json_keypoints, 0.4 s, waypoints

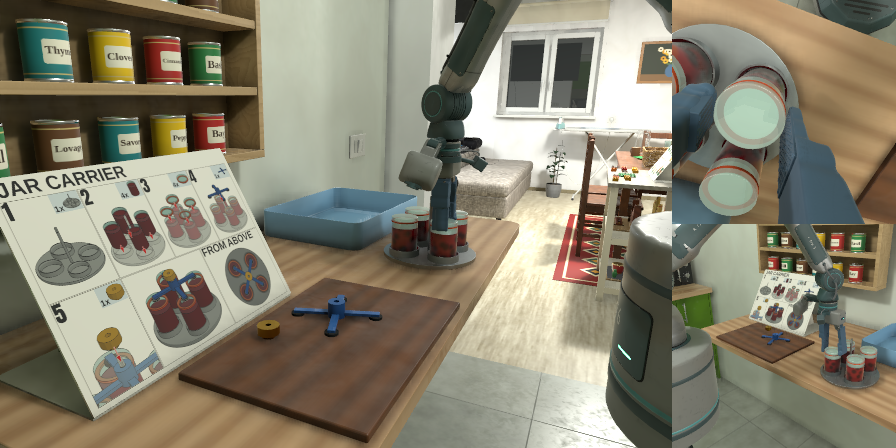R 448 -344 97, -1 0 -100, 14 99 0, 57. Base. Camera 346 700 361, 29 -92 -25, -95 -30 0
{"arm": {"points": [448.7, -344.2, 217.5, 442.6, -382.5, 97.5, 453.5, -306.2, 97.4]}, "base": [0.0, 0.0, 0.000]}

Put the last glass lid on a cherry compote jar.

{"arm": {"points": [448.8, -344.1, 217.0, 442.0, -387.4, 97.1, 454.3, -301.1, 96.9]}, "base": [0.0, 0.1, 0.000]}
